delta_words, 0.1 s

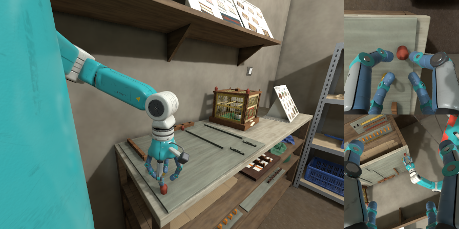R 355 -81 -92, -48 77 42, -71 -62 33, 126, tips 0 -73 123, 72 0 123, 0 72 123, -72 0 123. L -26 287 338, -1 100 0, -16 0 -99, 36, tips 0 25 123, 25 0 123, 0 -25 123, -24 0 123. Base. Head 55 16. Camera 354, 0 28 96, 100 0 0

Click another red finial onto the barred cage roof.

R right 0t500500500m500500500 L down 15 near 3 tipnear 1 close 1t500500500i500500500m500500500r500500500
